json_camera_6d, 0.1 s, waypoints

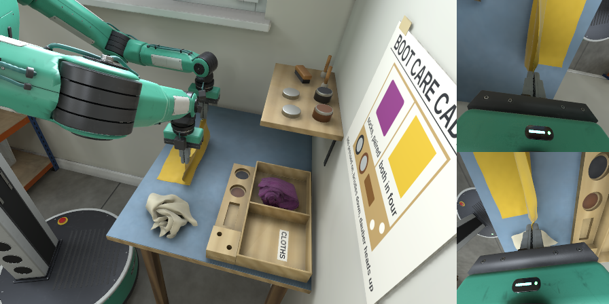R -140 24 873, -6 75 66, 98 17 -10, 2. L -97 -146 1060, -8 74 67, -98 -19 9, 2. Base. Camera 731, 7 -74 -66
{"right": {"position": [-0.140, 0.024, 0.873], "rotation": [0.189, -0.638, 0.746, 0.980, 0.171, -0.102], "gripper": 0.002}, "left": {"position": [-0.097, -0.146, 1.060], "rotation": [-0.194, 0.646, -0.738, -0.978, -0.189, 0.091], "gripper": 0.002}, "base": [0.000, 0.000, 0.000]}

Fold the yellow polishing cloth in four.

{"right": {"position": [-0.108, 0.032, 0.871], "rotation": [0.191, -0.640, 0.744, 0.980, 0.164, -0.110], "gripper": 0.002}, "left": {"position": [-0.064, -0.140, 1.058], "rotation": [-0.192, 0.639, -0.745, -0.978, -0.183, 0.095], "gripper": 0.000}, "base": [0.000, 0.000, 0.000]}
